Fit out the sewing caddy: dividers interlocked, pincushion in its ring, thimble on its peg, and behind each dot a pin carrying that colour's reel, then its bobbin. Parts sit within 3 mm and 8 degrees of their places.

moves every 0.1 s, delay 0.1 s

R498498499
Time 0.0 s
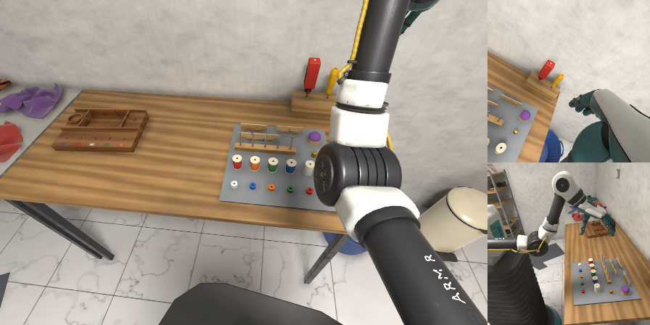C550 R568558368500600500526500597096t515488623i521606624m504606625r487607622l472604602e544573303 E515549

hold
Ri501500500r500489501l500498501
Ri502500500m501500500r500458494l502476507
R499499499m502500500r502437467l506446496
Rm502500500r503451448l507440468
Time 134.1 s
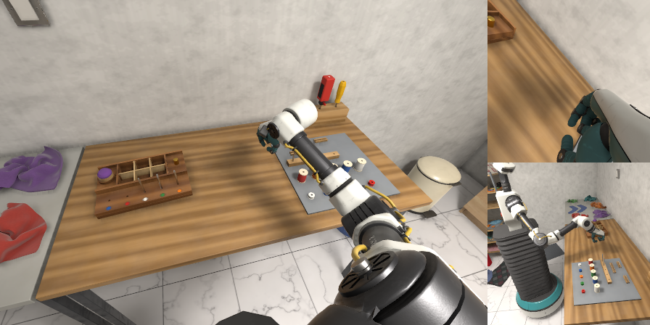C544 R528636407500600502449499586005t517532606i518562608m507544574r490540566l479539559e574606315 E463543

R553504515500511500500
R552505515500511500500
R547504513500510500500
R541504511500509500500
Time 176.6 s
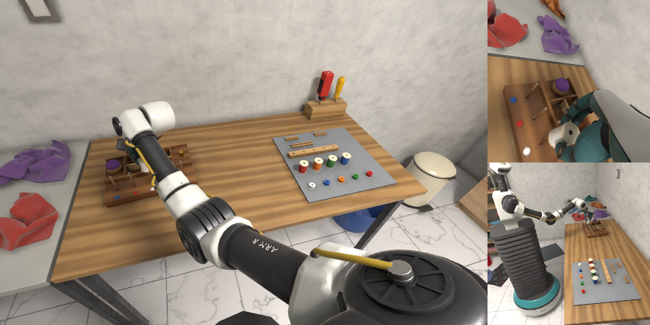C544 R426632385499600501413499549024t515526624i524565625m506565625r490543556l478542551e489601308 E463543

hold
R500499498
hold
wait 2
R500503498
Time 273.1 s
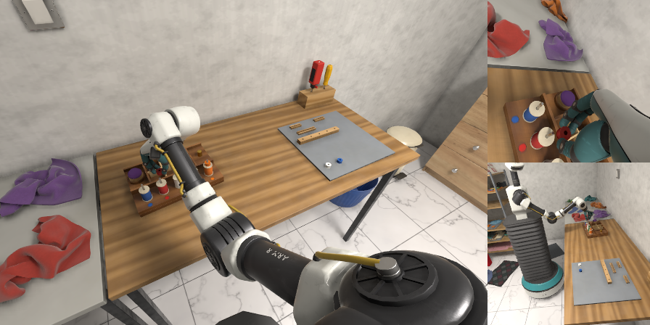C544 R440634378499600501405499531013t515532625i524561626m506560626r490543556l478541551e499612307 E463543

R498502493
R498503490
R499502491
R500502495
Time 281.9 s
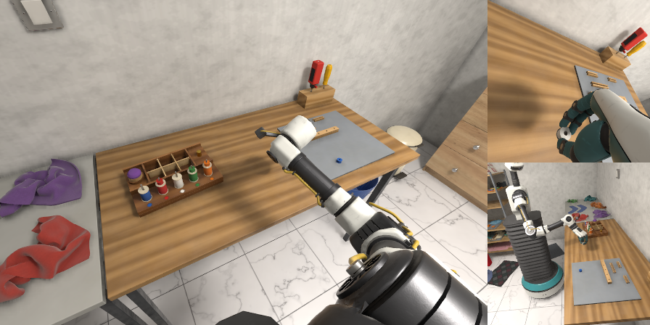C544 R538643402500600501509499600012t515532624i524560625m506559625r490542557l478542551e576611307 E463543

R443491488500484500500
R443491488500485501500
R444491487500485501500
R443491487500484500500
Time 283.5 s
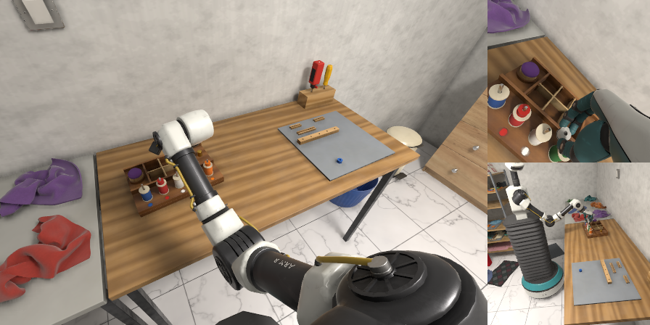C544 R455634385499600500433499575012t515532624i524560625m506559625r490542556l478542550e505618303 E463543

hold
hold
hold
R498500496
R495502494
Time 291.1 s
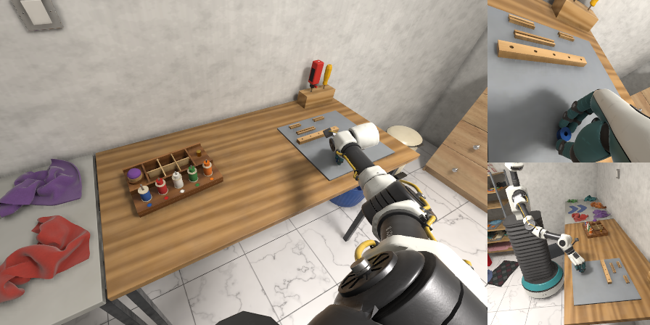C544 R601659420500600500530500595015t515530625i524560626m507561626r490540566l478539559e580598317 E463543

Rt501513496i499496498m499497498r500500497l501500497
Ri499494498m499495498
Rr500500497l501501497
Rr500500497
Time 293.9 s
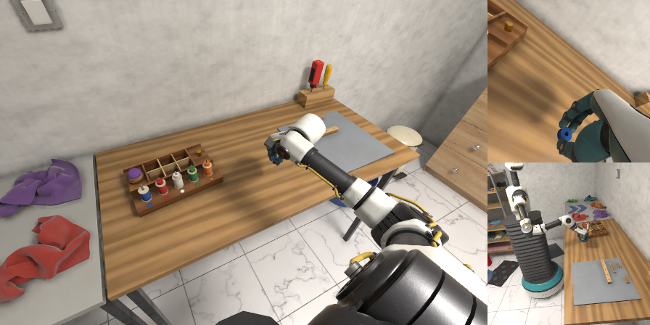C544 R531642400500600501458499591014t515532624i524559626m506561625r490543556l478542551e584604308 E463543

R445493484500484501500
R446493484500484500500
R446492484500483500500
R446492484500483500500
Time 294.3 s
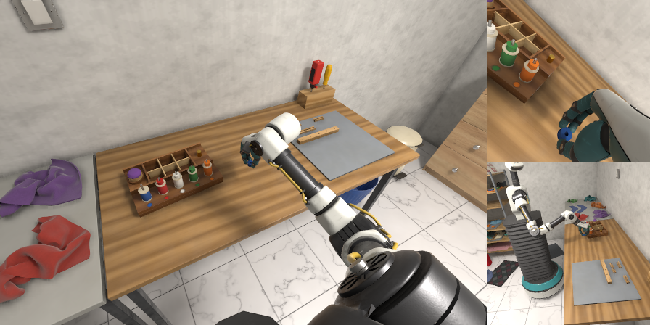C544 R509639393499600501439499579014t515532624i524559626m506561625r490543556l478542551e566615309 E463543

R446493484500484500500
R446493484500484500500
R446493484500484501500
R446493484500484501500
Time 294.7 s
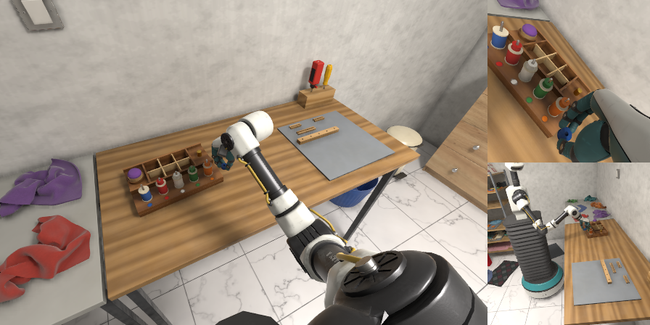C544 R487637387499600501422499563014t515532624i524559626m506561625r490543556l478542551e544621309 E463543

R446492484500484500500
R446492484500483500500
R446492484500483500500
R446493484500484500500
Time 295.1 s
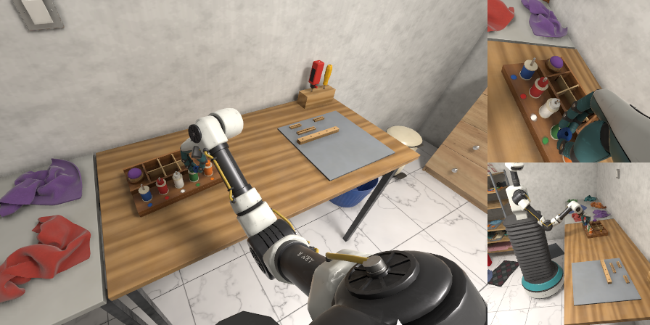C544 R465635381498600500410499543014t515532624i524559626m506561625r490543556l478542551e523621308 E463543

R446493484500484501500
R446494484500484501500
R449495484500485500500
R453496485501486500500
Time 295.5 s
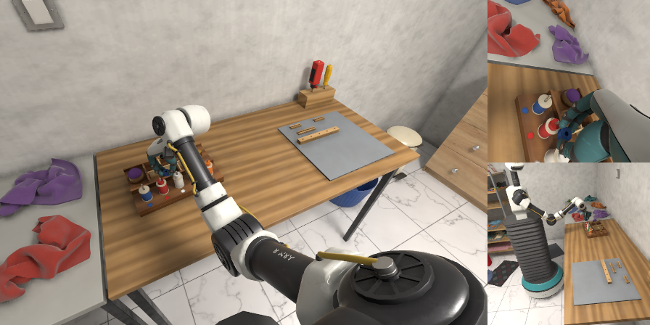C544 R443633375498600499402498521014t515532624i524559626m506561625r490543556l478542551e504614307 E463543

R462499488501488501500t502509497i498495498l501500500
R473502491500492501500
R484502494500495501500t502509498
R493500497t501508499i500496499m500497499
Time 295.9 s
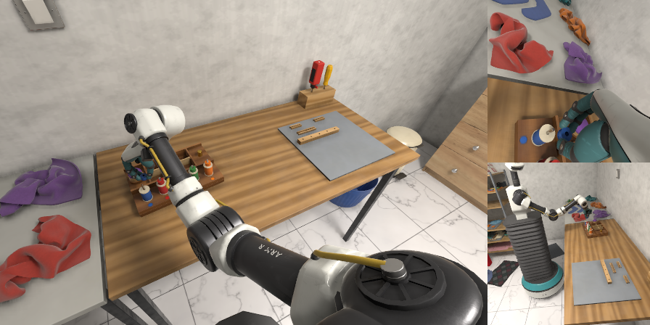C544 R429634371498600499400498506013t515532624i523559625m506561625r490543556l478542551e494607307 E463543

Rt501508498
hold
hold
hold
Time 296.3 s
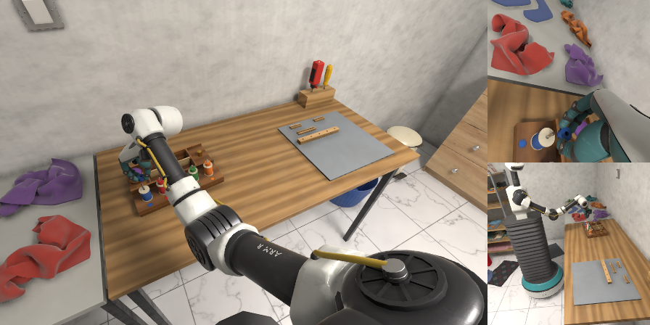C544 R428634371497600499400497505013t515532624i524560626m506561625r490543556l478542551e492606307 E463543

hold
R501499499
R501500499
hold
hold
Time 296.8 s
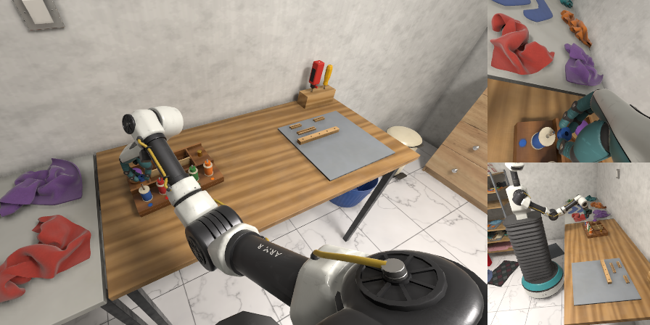C544 R428634371497600499400497505013t515532624i524559626m506561625r490543556l478542551e493606307 E463543

hold
R499499496
R499500492
R499502490
R500502491
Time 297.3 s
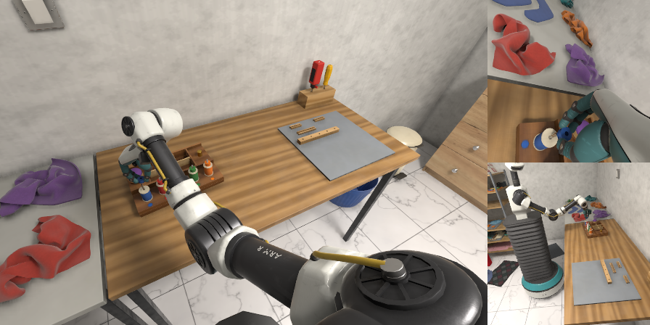C544 R428635369497600499400497505013t515532624i524559626m506561625r490543556l478542551e493607306 E463543

R500502495500500499500
R499502498
R498502500
R499502500
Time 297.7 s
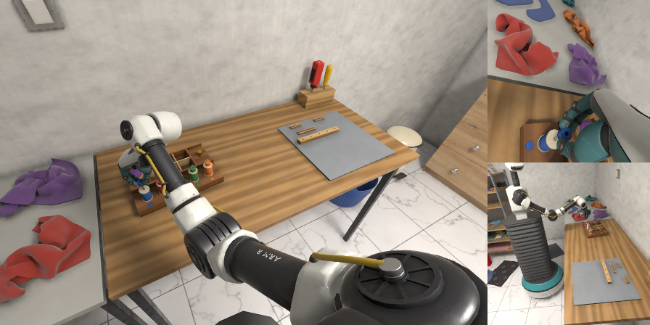C544 R428637368498600499400498505013t515532624i524559626m506561625r490543556l478542551e492608304 E463543

R500501499
R500501499
hold
hold
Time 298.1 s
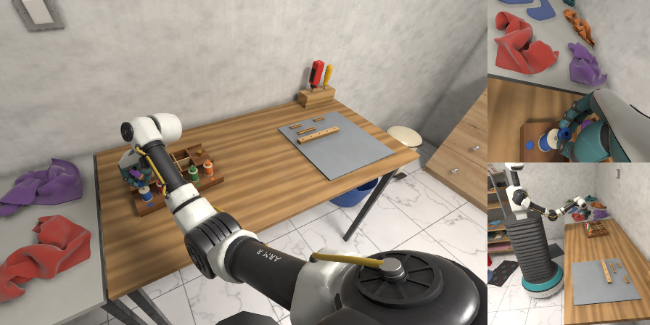C544 R428638368498600499400498505013t515532624i524559626m506561625r490543556l478542551e493608304 E463543

hold
R500502498
R500507498
R500509498
R500508499
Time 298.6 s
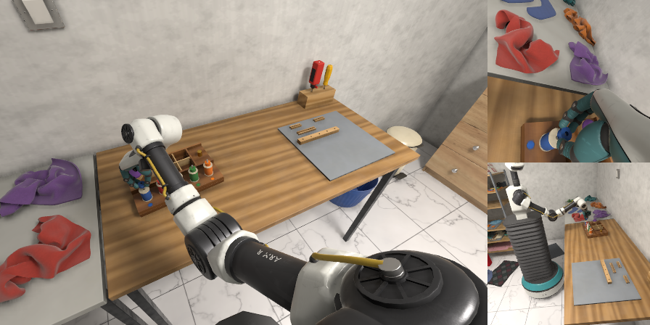C544 R428640368498600499400498505013t515532624i524559626m506561625r490543556l478542551e493609304 E463543

R500506499
R500505499
hold
hold
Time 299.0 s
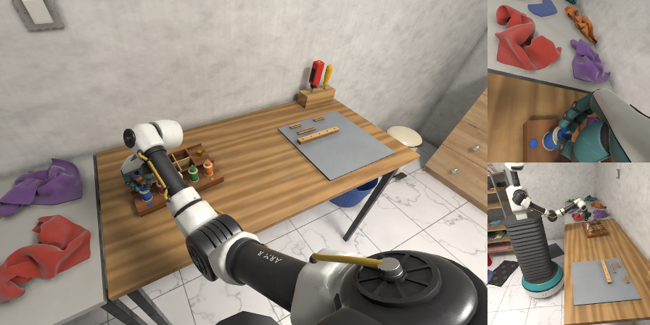C544 R428643368498600499400498505013t515532624i524559626m506561625r490543556l478542551e493609304 E463543

Rt500508498i498495498m500496498
Rt500507498
Rt500508498
Rt500504499i500498499m500498499
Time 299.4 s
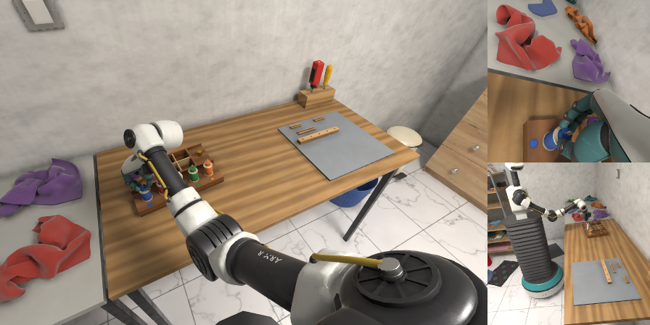C544 R428643368498600499400498505013t515531624i523559625m506561625r490543556l478542551e493609304 E463543

R501498498t501500500i501500500m500500501
Rt501498500i501502500m500502500
R500497499t500496500i500504500m500504500
R499491499t500491500i500511500m500510500r500499502l500499501
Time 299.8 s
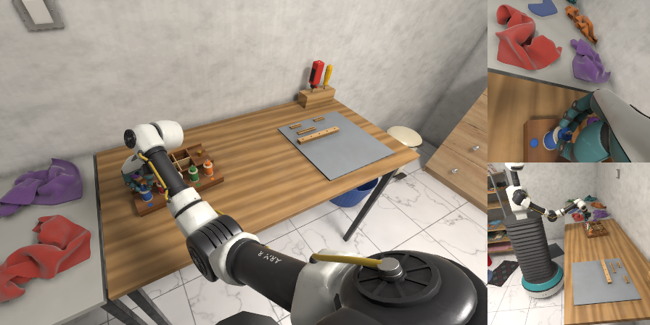C544 R428643368498600499400498505017t515530624i524561625m506562625r490543556l478542551e493610304 E463543

R500481499t500493500m500508500r500496504l501497503
R506472504500502500500t500496500r500499505l500499503
R518468515500507500500m500501500r500499503l501499505
R530470525501511500500r500500502
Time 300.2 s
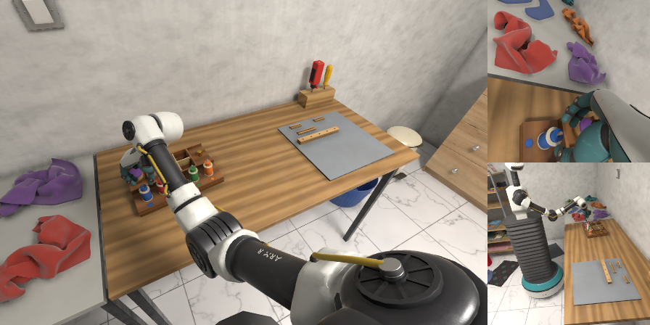C544 R430635370498600499400498507033t515523624i524571625m506571625r490541560l478540554e493608305 E463543

R538475531500513499500r500500502l501499504
R542480535500514499500r500500502
R543483536500514499500r500500502l500500502
R542485535500514499500r500500502l500500501
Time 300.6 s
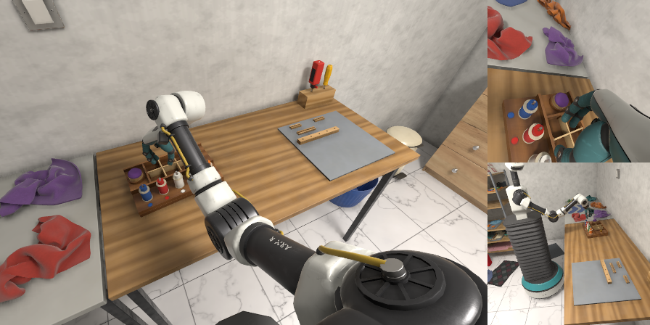C544 R445626383499600500403499526034t515522624i524571625m506571625r490541563l479539559e501607313 E463543

R541486534500514499500r500500502
R536489530501513499500r500500502
R530492524501510499500
R520495516500507500500
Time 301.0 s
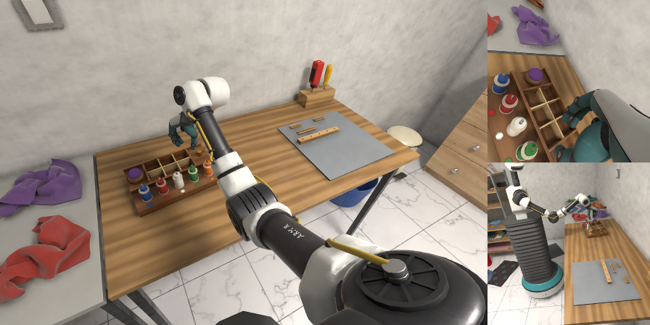C544 R461622397500600500410500543034t515522624i524571625m506571625r490540566l479539560e511605321 E463543

hold
R501498500
hold
hold
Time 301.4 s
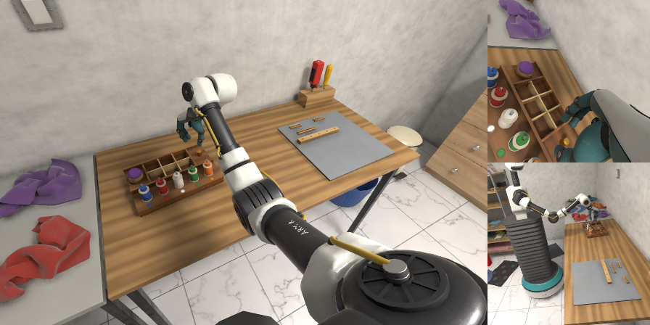C544 R464621400500600500412500547034t515522624i524571625m506571625r490540566l479539560e514603323 E463543

hold
hold
hold
hold
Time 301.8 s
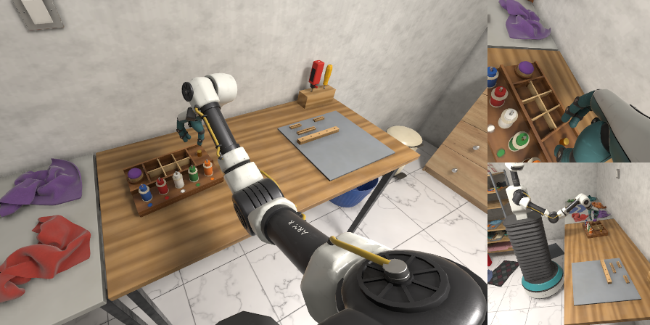C544 R464621400500600500412500547034t515522624i524571625m506571625r490540566l479539560e514603323 E463543

hold
hold
hold
hold
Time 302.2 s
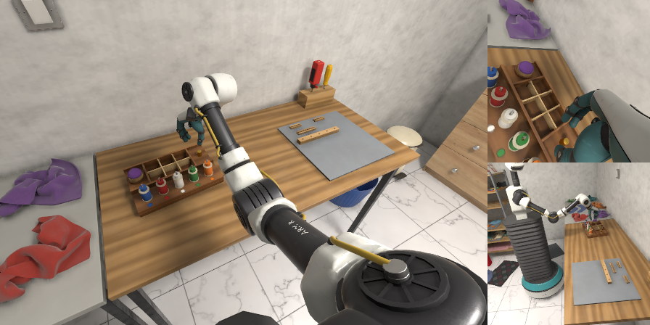C544 R465621400500600500412500547034t515522624i524571625m506571625r490540566l479539560e514603323 E463543

done
